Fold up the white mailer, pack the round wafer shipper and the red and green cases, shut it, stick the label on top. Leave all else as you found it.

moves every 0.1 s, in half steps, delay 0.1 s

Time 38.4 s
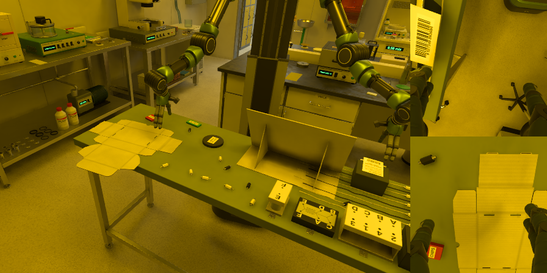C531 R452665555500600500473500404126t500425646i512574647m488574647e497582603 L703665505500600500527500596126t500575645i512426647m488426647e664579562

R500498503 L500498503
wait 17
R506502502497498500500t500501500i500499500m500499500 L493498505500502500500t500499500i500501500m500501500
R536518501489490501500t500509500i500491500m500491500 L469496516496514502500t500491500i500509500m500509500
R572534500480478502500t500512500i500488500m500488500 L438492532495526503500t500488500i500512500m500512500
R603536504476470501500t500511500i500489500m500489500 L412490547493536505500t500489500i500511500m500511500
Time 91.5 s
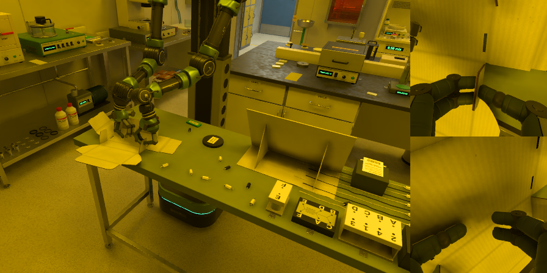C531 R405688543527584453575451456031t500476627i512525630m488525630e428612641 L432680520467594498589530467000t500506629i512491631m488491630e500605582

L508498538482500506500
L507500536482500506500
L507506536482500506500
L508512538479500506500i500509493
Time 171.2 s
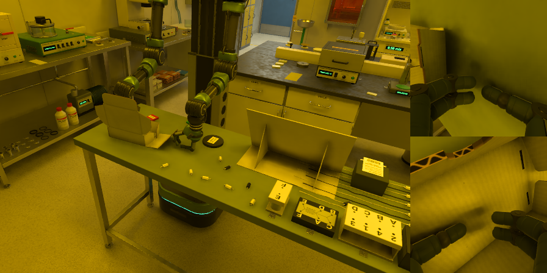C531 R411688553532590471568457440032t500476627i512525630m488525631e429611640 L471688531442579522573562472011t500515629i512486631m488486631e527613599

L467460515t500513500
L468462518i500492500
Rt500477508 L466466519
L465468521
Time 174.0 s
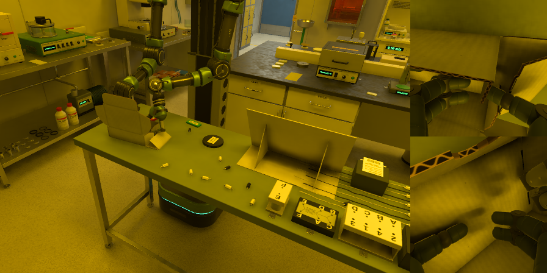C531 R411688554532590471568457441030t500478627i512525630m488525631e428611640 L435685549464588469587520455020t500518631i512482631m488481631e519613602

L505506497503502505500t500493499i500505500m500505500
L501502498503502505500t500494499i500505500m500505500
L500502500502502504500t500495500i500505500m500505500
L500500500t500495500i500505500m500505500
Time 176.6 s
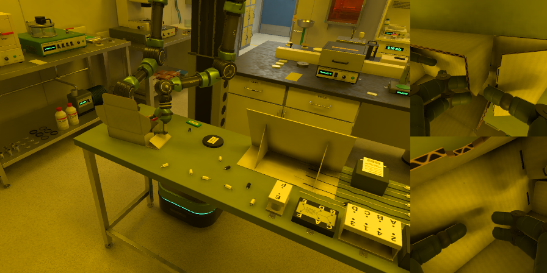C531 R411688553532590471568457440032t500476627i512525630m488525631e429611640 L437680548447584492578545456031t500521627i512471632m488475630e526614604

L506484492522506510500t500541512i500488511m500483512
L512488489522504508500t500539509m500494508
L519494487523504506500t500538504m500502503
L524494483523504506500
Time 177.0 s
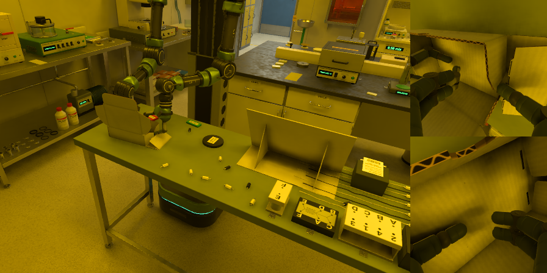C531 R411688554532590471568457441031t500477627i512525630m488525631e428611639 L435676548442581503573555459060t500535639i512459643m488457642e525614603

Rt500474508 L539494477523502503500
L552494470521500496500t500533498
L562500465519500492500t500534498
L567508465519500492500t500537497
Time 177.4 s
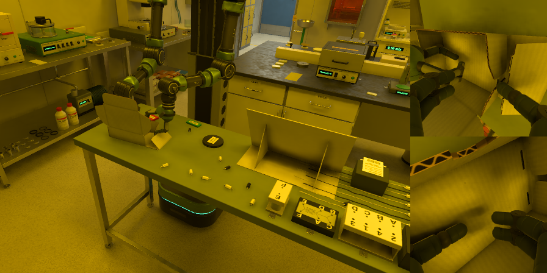C531 R411688554532590471568456441031t500477627i512525630m488525631e428611639 L440671545439578516571562467056t500532641i512459643m488459642e524613600

L570524464515500494500t500541497
L568542467511500496500t500544497
L553558476
Rt500474507 L533568485
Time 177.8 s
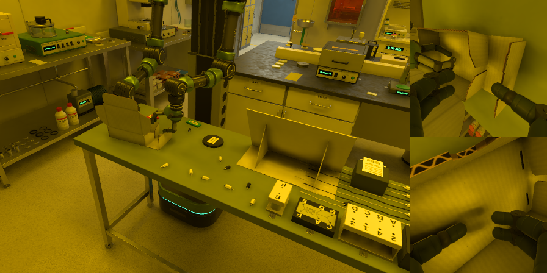C531 R411688554532590470568456441032t500476628i512525630m488525631e428611639 L451669540441578521573562471049t500525637i512459643m488459642e524613599

R496506492501500498500 L493504492500500500500t500547500i500501498m500502499 B500500500
R495506493501500498500 L481502498502500501500
Lt500517496
Rt500481506 Lt500502499m500500499
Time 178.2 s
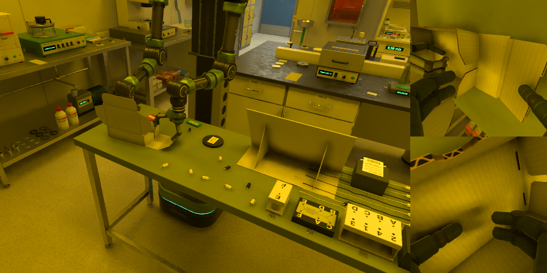C531 R411687552531591472568458440038t500470630i512525630m488525631e429611639 L452671538443579521574561472088t500565639i512460641m488461641e525614599

Lt500496499m500500499
Rt500483506 Lt500492500
Rt500484505 Lt500489501
Rt500486505 Lt500487501
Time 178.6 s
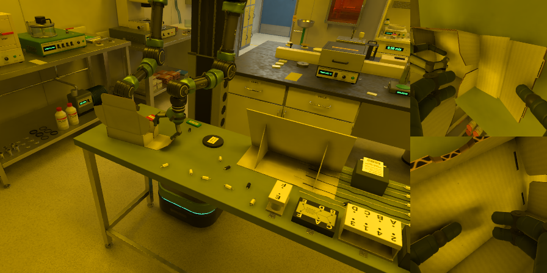C531 R411687552531591471568458440039t500469631i512525630m488525631e428611639 L452671538442579521574562472082t500560639i512460641m488461641e525613599

Rt500487504 Lt500485501
Rt500488504 Lt500487500
Rt500488504
Rt500489504
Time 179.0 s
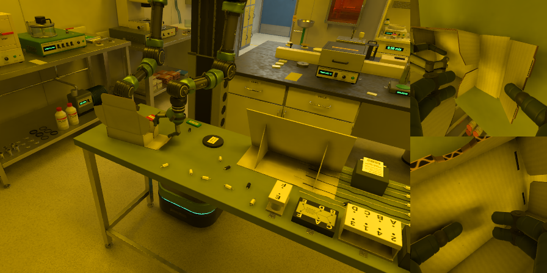C531 R411687552531591471568458440037t500470631i512525630m488525631e428611639 L452671538442579521574562472066t500544640i512460641m488461641e525613599

Rt500489504 Lt500498500
Rt500490504
Rt500490504 L507502498t500501502i500499502m500498502
Rt500491504 L522504495501502498500
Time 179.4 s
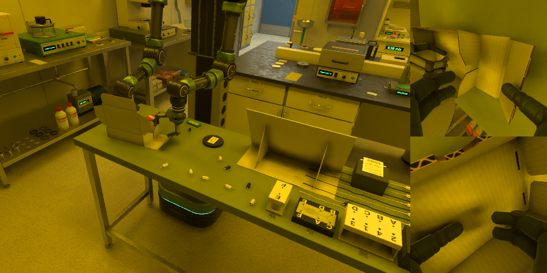C531 R411687552531591471568458440036t500471631i512525630m488525631e428611639 L452671538442579521574562472063t500541640i512460641m488461641e525613599

Rt500491503 L536506491501504498500m500499502
Rt500491503 L544508487t500501501
Rt500492503 L545510485500504497500
L547508484
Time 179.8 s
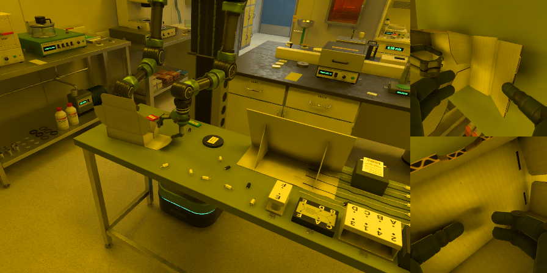C531 R411687552531591471568458440035t500472630i512525630m488525631e428611639 L458672536443579522573561471066t500542641i512459643m488459643e526613600

Rt500492503 L537506486
L522502492
Rt500493503
L503500500
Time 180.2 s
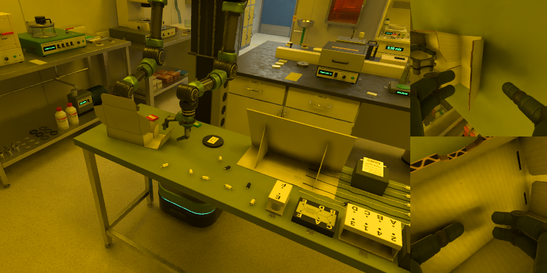C531 R411687552531591471568458440035t500473630i512525630m488525631e428611639 L464673534444580523574561470066t500542642i512459643m488459643e527614600

hold
Rt500494504
hold
hold
Rt500494503 L500498503
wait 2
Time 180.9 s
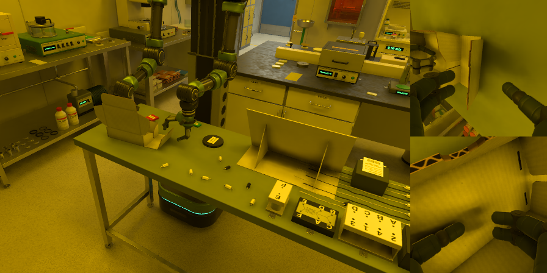C531 R410687552531591471568458440034t500474630i512525630m488525631e428611639 L464673534444580523574560470066t500542642i512459643m488459643e527614601

Rt500494503
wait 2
R504514501 L485514506498500499500
R504516501t500495503 L467526512498500496500t500498498i500501499m500501499
R504518501 L455534517498500496500t500495500i500504500m500504500
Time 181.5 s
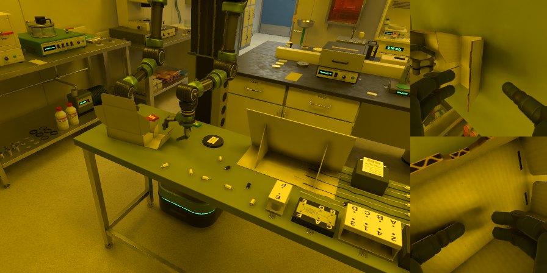C531 R410688552531591471568458440034t500474629i512525630m488525631e428611639 L463674535444580522574560470066t500542642i512459643m488459643e527614600

R504520501t500494504 L452534518498500496500t500497496i500503496m500503496
L455534517t500493499i500505499m500505499
L459530516t500486496i500510498m500510498
L466522513t500498500i500501500m500501500
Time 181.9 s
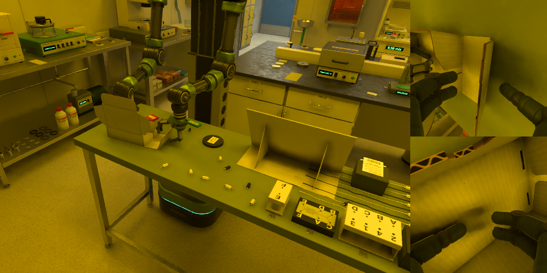C531 R410688553531591471568458440031t500476628i512525630m488525631e428611639 L454681538446582522576558469052t500534639i512465641m488465641e524613598

Rt500491506 L474514510498500499500t500495498i500504499m500504499
L478508508500500497500t500506500i500495500m500496500
Rt500490506 L481504508500500497500t500497498i500502499m500502499
L485492506t500491496i500507498m500507498
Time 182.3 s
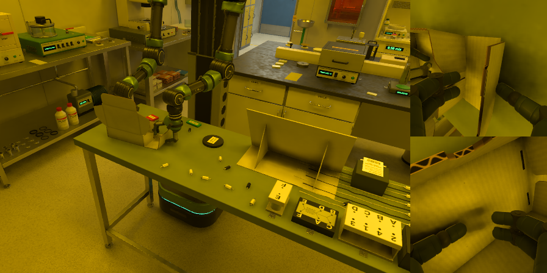C531 R410688553531591471568458440032t500476628i512525630m488525631e428611639 L450683540448583521576557469051t500534638i512466640m488466640e522613597

Rt500489507 L488482506t500489497i500508498
L489474504t500495497i500503498m500503498
Rt500489507 L488474506t500510501i500492499m500492499
Rt500489507 L485474506t500512501
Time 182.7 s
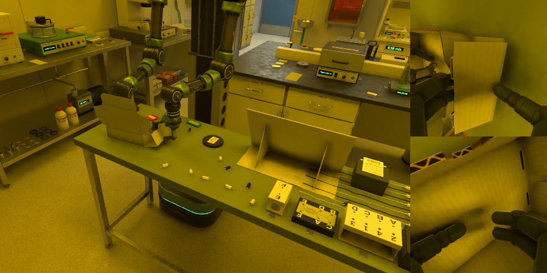C531 R410688553531591472568458440032t500475629i512525630m488525631e428611639 L448679541448583521577556469042t500530635i512471638m488471638e522613597

L485474506t500512501
Rt500488507 L485474503t500508500
L486476504
Rt500487507 L490484502t500502500
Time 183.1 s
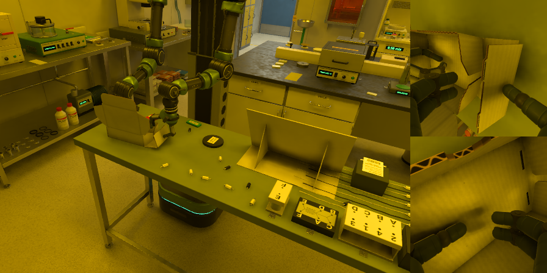C531 R410688553531591471568458440032t500476629i512525630m488525631e428611639 L445675542448583521577556469061t500542636i512464638m488464638e521613597

Lt500499500
Rt500486507 Lt500497500
Lt500496500
Lt500495500
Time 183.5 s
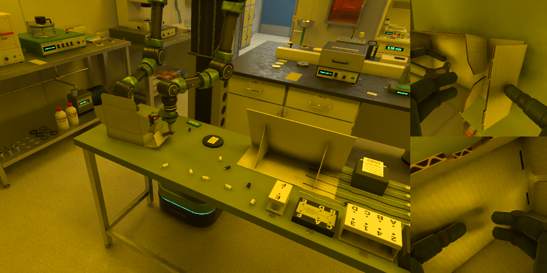C531 R410688553531591472568458440032t500476629i512525630m488525631e428611638 L445673542448583521576556469062t500543636i512464638m488464638e521613597

hold
Rt500486506 Lt500496499
Rt500485506 Lt500496499
hold
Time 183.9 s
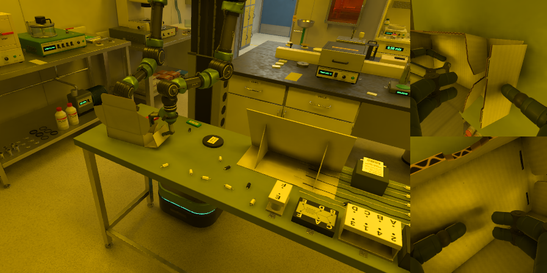C531 R410688553531591472568458440033t500475629i512525630m488525631e428611638 L445673542448583521576556469057t500538636i512464638m488464638e521613597

hold
Lt500498500
L498500499
L498500496
hold
